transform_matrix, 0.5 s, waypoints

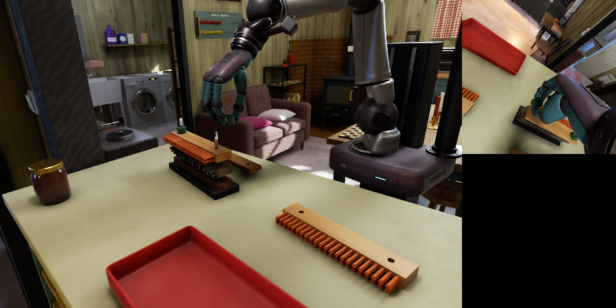R 569 -47 1150, 0 0 -100, 100 0 0, 18, tips 15 31 124, 21 64 125, 4 64 125, -13 58 121, -28 60 109. Base. Camera 916 449 1294, -54 -77 -35, -81 59 -4
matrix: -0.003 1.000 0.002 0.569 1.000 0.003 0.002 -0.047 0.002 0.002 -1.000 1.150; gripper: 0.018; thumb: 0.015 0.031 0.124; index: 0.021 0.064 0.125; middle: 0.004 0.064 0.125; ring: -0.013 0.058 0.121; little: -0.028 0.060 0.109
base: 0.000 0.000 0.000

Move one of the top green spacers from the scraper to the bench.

matrix: -0.003 1.000 0.002 0.569 1.000 0.003 0.003 0.008 0.003 0.002 -1.000 1.039; gripper: 0.003; thumb: 0.016 0.042 0.121; index: 0.021 0.056 0.123; middle: 0.004 0.059 0.123; ring: -0.013 0.059 0.121; little: -0.027 0.061 0.109
base: -0.001 0.000 0.000
